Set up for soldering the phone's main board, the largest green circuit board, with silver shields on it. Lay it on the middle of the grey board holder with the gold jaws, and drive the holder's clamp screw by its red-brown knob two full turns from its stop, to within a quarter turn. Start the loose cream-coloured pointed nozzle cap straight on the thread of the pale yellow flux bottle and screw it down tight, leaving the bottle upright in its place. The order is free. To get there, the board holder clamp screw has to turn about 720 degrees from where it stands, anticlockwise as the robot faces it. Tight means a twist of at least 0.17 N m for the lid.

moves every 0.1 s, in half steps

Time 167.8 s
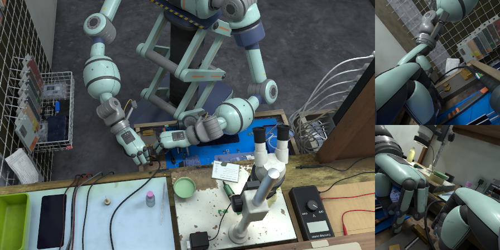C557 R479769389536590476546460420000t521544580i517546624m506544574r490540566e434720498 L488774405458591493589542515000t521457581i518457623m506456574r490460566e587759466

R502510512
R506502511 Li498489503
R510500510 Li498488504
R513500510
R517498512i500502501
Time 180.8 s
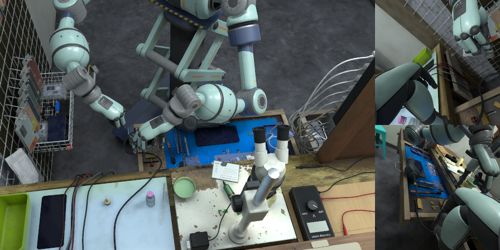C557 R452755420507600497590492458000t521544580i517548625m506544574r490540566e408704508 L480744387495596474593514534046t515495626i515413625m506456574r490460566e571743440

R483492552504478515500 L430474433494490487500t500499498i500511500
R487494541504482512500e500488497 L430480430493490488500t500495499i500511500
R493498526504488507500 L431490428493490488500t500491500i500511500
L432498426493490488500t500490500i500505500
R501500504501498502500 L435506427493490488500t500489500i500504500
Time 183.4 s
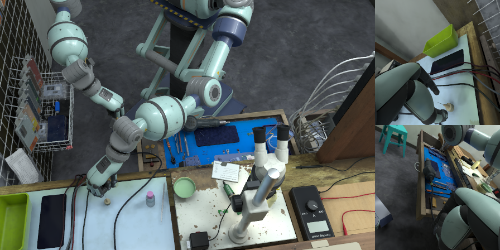C557 R450754427500600500595500469000t521544580i517548625m506544574r490540566e405700510 L452745352507599485577504564021t515478624i515429625m506457574r490460566e527719430

L506512495520476518500
L506510495520476518500
L506510495517476517500
L506510495517476517500
L507512496518476519500
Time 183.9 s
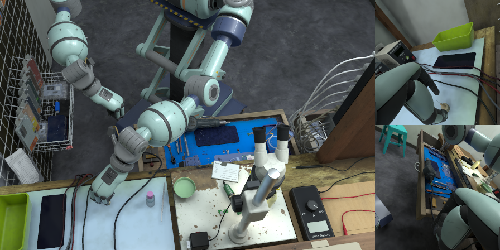C557 R450754427500600500595500469000t521544580i517548625m506544574r490540566e405700510 L452749350492600502560503580021t515478624i515429625m506457574r490460566e525718431

L507512496518478519500
L507512499515480516500
L506506501513482513500
L505502503
hold
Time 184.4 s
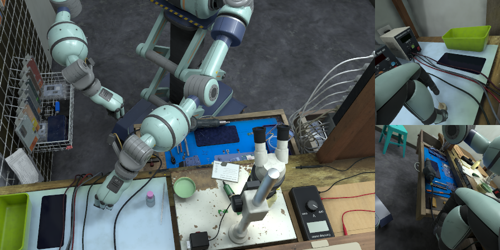C557 R450754427500600500595500469000t521544580i517548625m506544574r490540566e405700510 L452751349481597511548500588021t515478624i515429625m506457574r490460566e525718431

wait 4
L505496506
hold
hold
hold
L504510507t500499500i500501500
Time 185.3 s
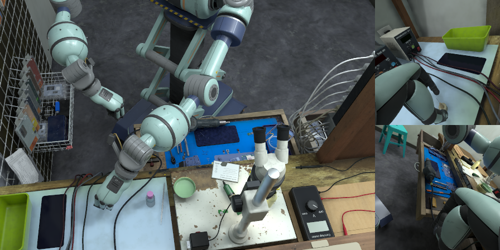C557 R450754427500600500595500469000t521544580i517548625m506544574r490540566e405700510 L452751348481598511548500588021t515478624i515429625m506457574r490460566e524717431

L505524506t501492498i501508498m500500499r500500499
L507528505t500498500i500501500m501500500r500500501
L506520508t500494499i500505499m501500500r500501500
L505516509t500487497i501512497m500500498r500500498
L505514509t500502500i500499500m499500501r500500499
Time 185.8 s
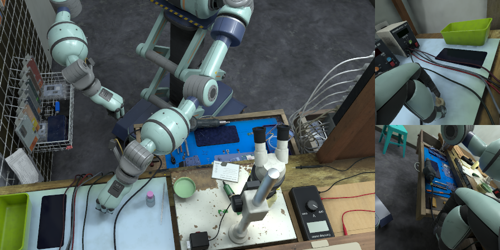C557 R450754427500600500595500469000t521544580i517548625m506544574r490540566e405700510 L452758348481598511548500588006t515468623i516438623m507457573r490460565e524719431

L505506509t500505501r500500501
Lt500508502i499491502
Li499496501r500500501
L508498509
hold
L506500508501498502500t500497500i500501500
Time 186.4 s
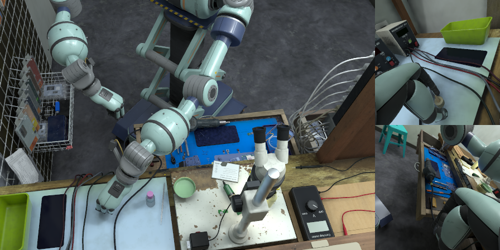C557 R450754427500600500595500469000t521544580i517548625m506544574r490540566e405700510 L453758348481598511548500588018t516476625i515431625m506457575r490460566e524719431

L506500508t500494500i500505500
L508500506
Lt499494500i500505500
Lt499495500i500505500
Lt499495500i500505500
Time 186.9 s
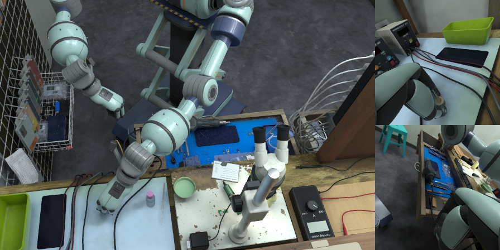C557 R450754427500600500595500469000t521544580i517548625m506544574r490540566e405700510 L453758347480597511548500588009t516470625i516436626m506457575r490460566e524718431

Lt499494500i500505500
Lt499497499i500503499
Lt500491497i501508497m500500498r500500498
Lt500486495i502513495m500500497r500500497
Lt501484495i502514496
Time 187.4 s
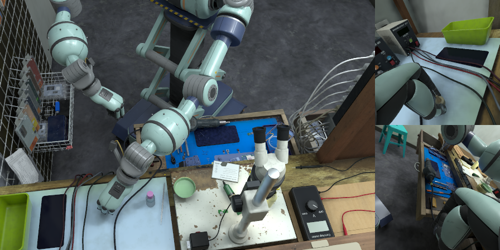C557 R450754427500600500595500469000t521544580i517548625m506544574r490540566e405700510 L453758347480597511548499588005t516468625i516439625m506456573r490460565e524718431

L505498509i502513496m500500497r500500497
L505486509m500500497r500500497
L506474511m500500497
L509460514t501490497i502509497m500500497r500500497
L514456520t501493498i501505498m500500497
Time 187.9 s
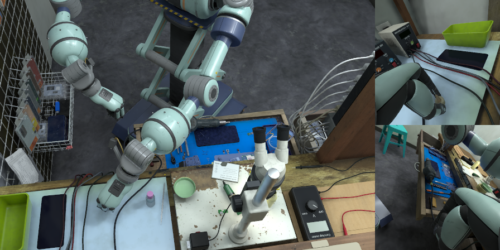C557 R450754427500600500595500469000t521544580i517548625m506544574r490540566e405700510 L453754348480597511548499588005t515467625i516439625m506456569r490460560e525719431

L514456520m500500497r500499498
L512462518m500500497
L509478514t501494498r500499499
hold
hold
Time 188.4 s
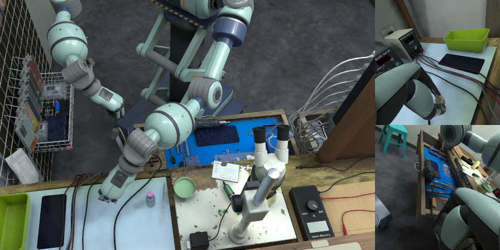C557 R450754427500600500595500469000t521544580i517548625m506544574r490540566e405700510 L455748351480597511547499588006t515467624i516438625m506456565r490459558e528721431

L502496506
L503496510500502500500
L512498527500508500500
L521502548498514501500
L531504573498522501500t501493498i501507498r500499500
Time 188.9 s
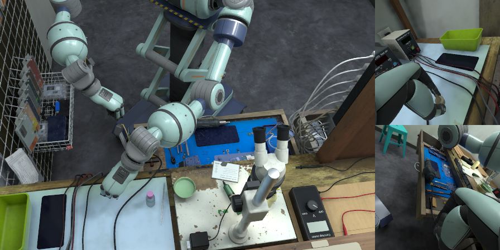C557 R450754427500600500595500469000t521544580i517548625m506544574r490540566e405700510 L457748356481597512552500585006t516467624i516438625m506456565r490459558e531726432

L536506592500526500500t501491498i501509498m500499499r500499499
L538508600503528500500t501490497i501510497
L538510603503530500500t501489497i501512497m500499498r500499498
L540512602503530500500t501487496i502513496
L541514601501528502500t501486496i502514496
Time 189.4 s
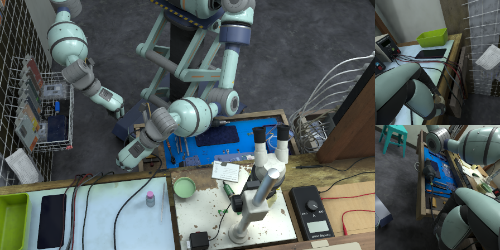C557 R450754427500600500595500469000t521544580i517548625m506544574r490540566e405700510 L466751381484597516572500569005t515467624i515439625m506455563r490457556e547742439

L540518602503528500500i502514495
L540520602502526499500t502486496
L537520596502526499500
L537524589503524500500
L528530572503518500500
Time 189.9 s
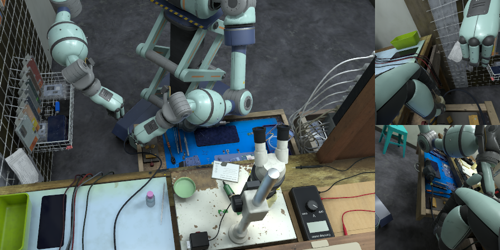C557 R450754427500600500595500469000t521544580i517548625m506544574r490540566e405700510 L476757407489597520586499551005t516467624i515439625m506455563r490457556e562753448

L521536550500510500500
L513540531500506500500t502488496i502511496
L507538518t501492498i501507498
L503522510t501494498i501505498
L502506506502500499500m500500501r500500501
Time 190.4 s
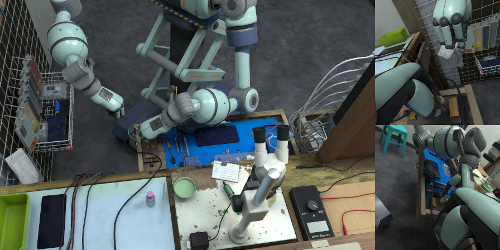C557 R450754427500600500595500469000t521544580i517548625m506544574r490540566e405700510 L479766415490597521589499546006t516467624i515438625m506455563r490457556e568757454

L501498502i501506498
Lm500501502r500501502
L501500502
L503508497
L503518495
